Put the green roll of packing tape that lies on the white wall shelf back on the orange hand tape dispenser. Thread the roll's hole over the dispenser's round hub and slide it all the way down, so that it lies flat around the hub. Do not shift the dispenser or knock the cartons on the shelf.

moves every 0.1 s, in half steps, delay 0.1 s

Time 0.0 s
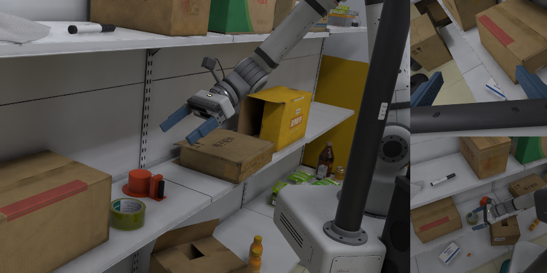C518 R490578478433555451447510584110e589473496

hold
R500504500
R500514500e500514500
R500526500e503528499
R500538500e503540499
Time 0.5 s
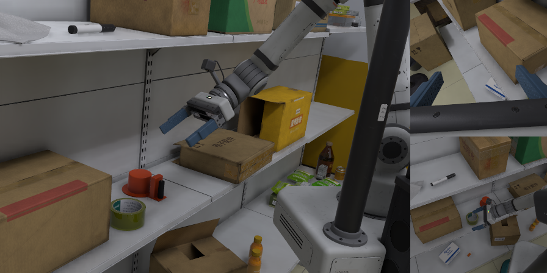C518 R490581478433555451446510584110e589476496

R500548500e494544501
R500554500e490546501
R500548500e494544501
R500542500e500542500
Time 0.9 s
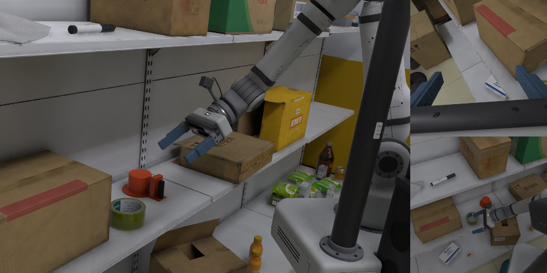C518 R490591478433555451447510584110e588485497

R500542500e500542500
R500544500e500542500
R500544500e500542500
R500542500e503542499
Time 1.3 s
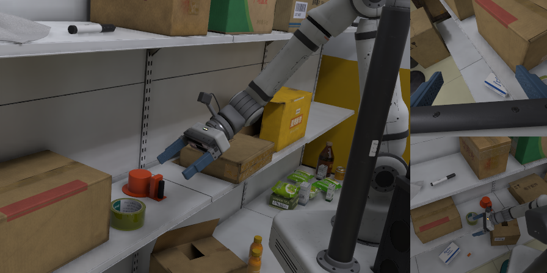C518 R490600478433555451446510584110e587494497

R500542500e500544500
R500540500e503542499
R500542500e503542499
R500542500e503544499
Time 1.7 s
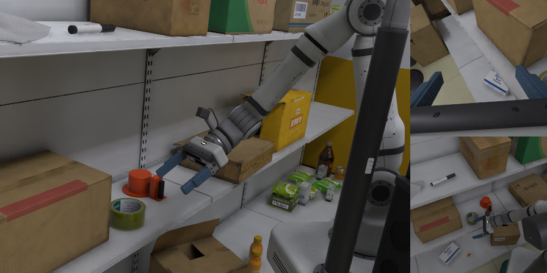C518 R490609478433555451447510584110e588503497

R500540500e506544499
R500530500e513540499
R500516500e511524498
hold
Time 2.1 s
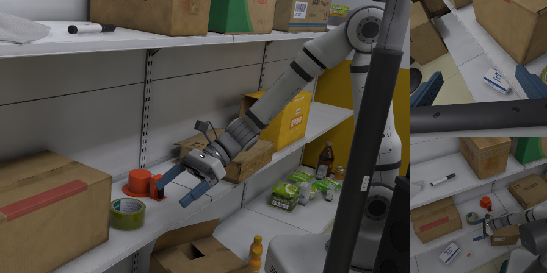C518 R490615478433555451447510584110e589511496

hold
hold
hold
hold
R491508511502502497500
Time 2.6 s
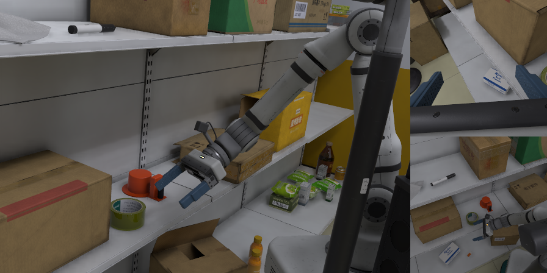C518 R490615478433555451447510584110e589511496

R478514527504506493500
R461522546510510488500
R449528562512512484500
R436534575515514481500
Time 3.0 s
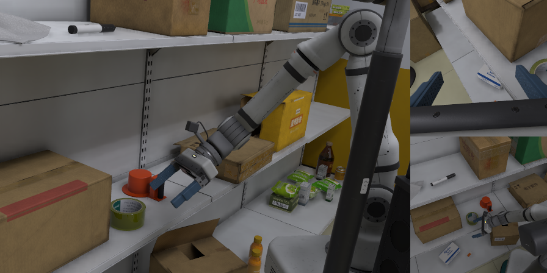C518 R483619487435563458452509587110e583513498

R431538582516518479500
R431540582518518479500
R434540581518518479500
R437538576516516479500
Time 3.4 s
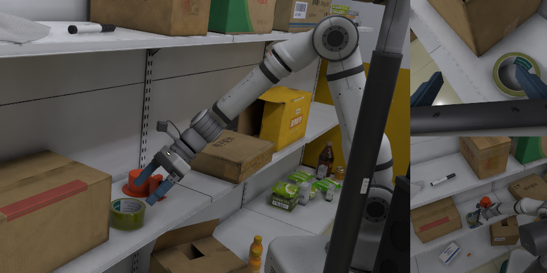C518 R469628503442577473464504593110e570518502

R446534565514514483500
R462528545510510488500
R477520528507508493500
R490510512
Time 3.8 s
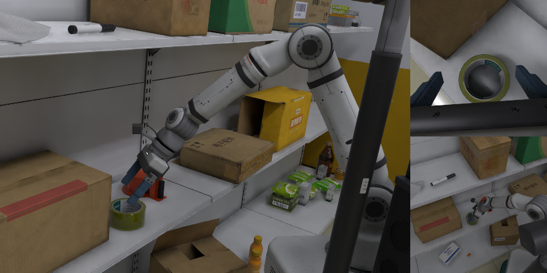C518 R461634513448584484471501596110e561524505

hold
hold
hold
R503512499
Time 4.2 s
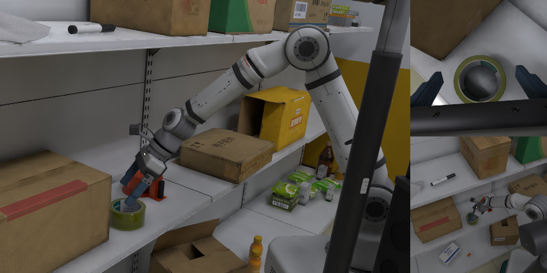C518 R460634514448584485472500596110e560524505

R504524500
R504538500
R503542499
R500542500
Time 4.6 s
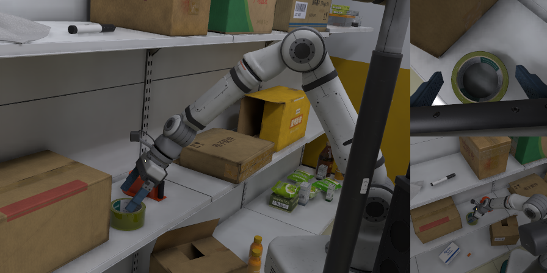C518 R461641514448584484472500596110e557526506

R500538500
R502530501
R502522501
R500512500
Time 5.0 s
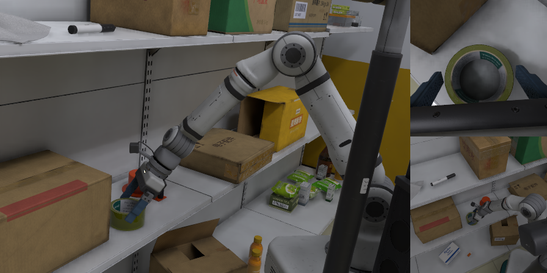C518 R461647514448584484472500596110e553529507

hold
hold
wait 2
R500500500500500500493
hold
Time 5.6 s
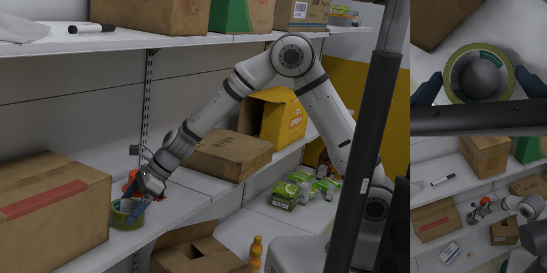C518 R461648514448584484472500596110e553529507

hold
R500500500500500500493
hold
R500500500500500500493
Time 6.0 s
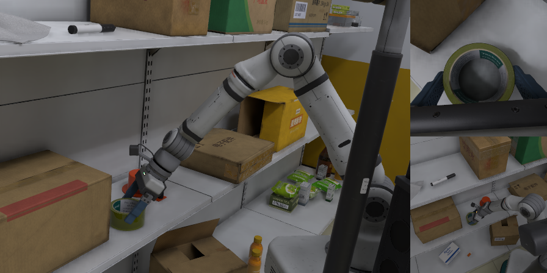C518 R461648514448584484472500596098e553529507

hold
hold
R500496500
R500484500
R500466500
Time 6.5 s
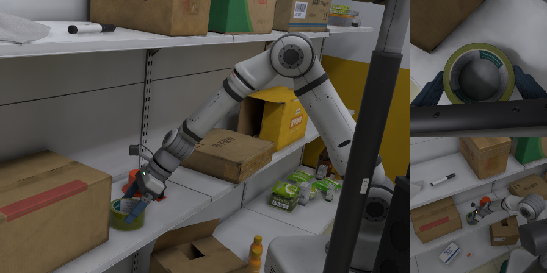C518 R461648514448584484472500596097e553529507

R502440501500502500500
R502422508500506500500
R501414532500512500500
R501422558500518500500
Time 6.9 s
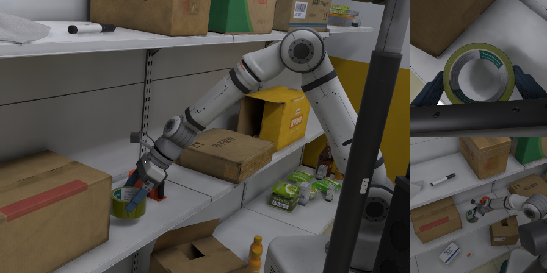C518 R461635515447584486474500597097e561523506

R500446585500522500500
R502472601500526500500
R503492611500528500500
R503498611500528500500
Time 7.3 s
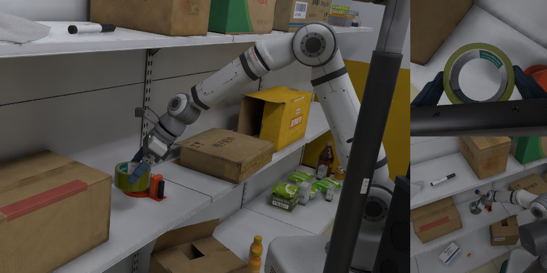C518 R461626533446584495491500600097e565522511

R503500611502524501500
R502500608502522501500
R504504598500516500500
R502510582500510500500
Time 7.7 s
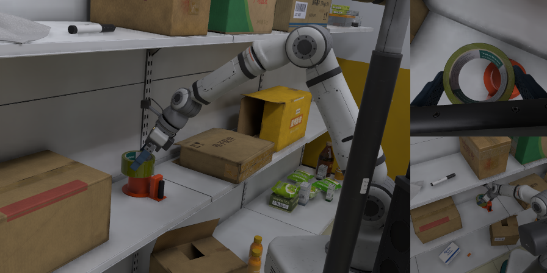C518 R461626556446584504508500600097e563525518

R501516555
R501518529502502501500
R502512508
hold
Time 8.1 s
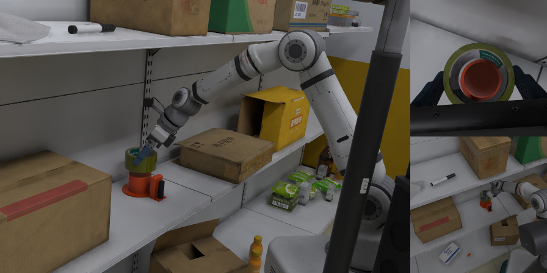C518 R462629566446584506510500599097e561528523

hold
hold
R500506500
R501516498
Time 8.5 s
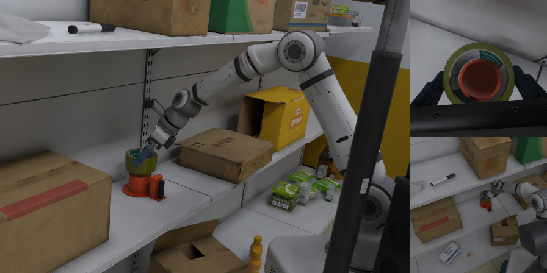C518 R462630566446584506511500599097e561528523

R501522498
R501520498
R500520500
R500524500
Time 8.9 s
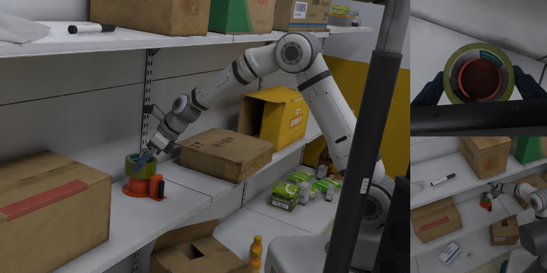C518 R462634565446584506510500599097e559530524

R500530500
R500536500
R500538500
R500536500
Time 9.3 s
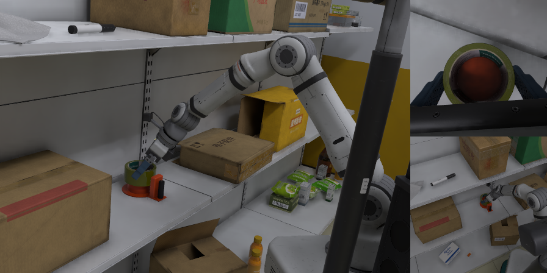C518 R462642565446584506511500599097e556532525

R502528501
R502520501
R500514500
R500512500
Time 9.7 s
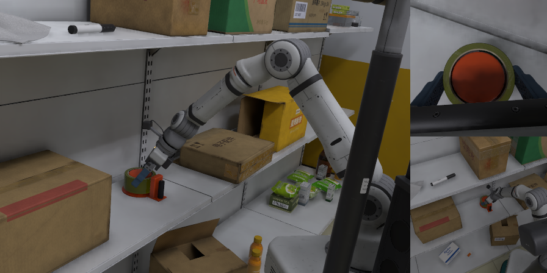C518 R462647566446584506510500599097e554535527

R500506500
hold
hold
R500500500500500500513
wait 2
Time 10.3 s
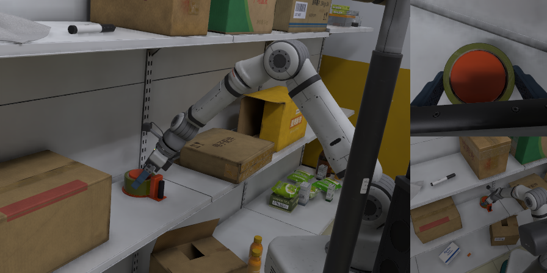C518 R462647566446584506510500599097e554535527

hold
hold
hold
R500498500
R500484500
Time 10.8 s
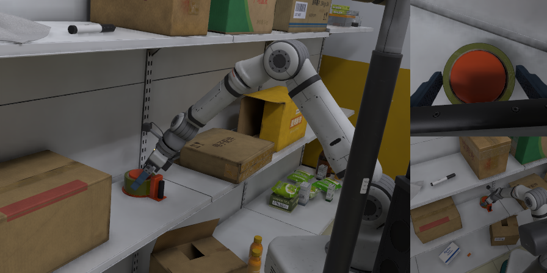C518 R462647566446584506510500599110e554535527

R501464498
R501436498
R508418495
R531416489
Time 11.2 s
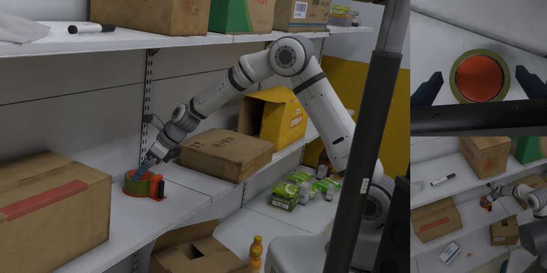C518 R462636565446584506510500599110e559530524

R558426480
R578444474
R588458470
R588470470
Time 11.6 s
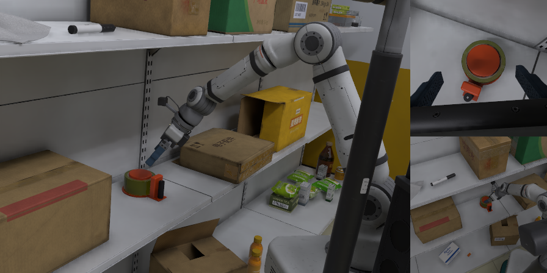C518 R477623561445584506511500599110e573519517

R581474473
R560482481
R538488489
R518494495
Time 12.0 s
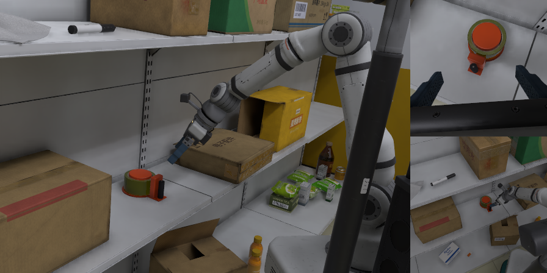C518 R489619556445584506511500599110e584514511

hold
hold
hold
hold
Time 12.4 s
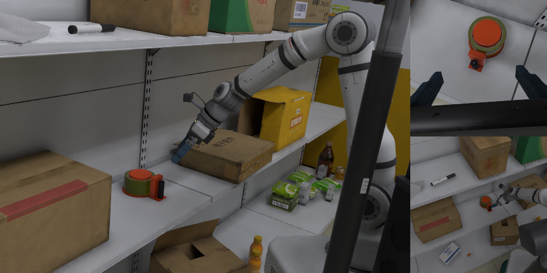C518 R490619556446584506511500599110e585514511

hold
hold
hold
hold
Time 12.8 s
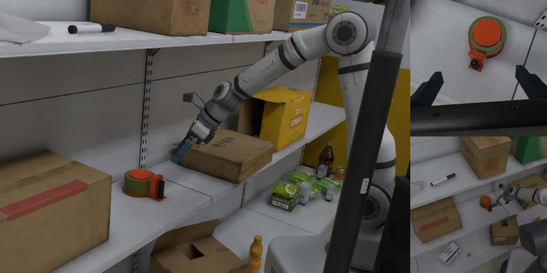C518 R490619556446584506510500599110e585514511

hold
hold
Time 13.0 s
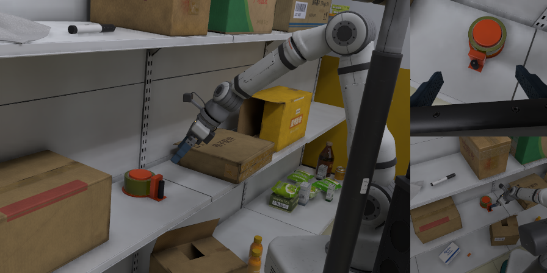C518 R490619556446584506510500599110e585514511

hold
hold
hold
hold
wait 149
done
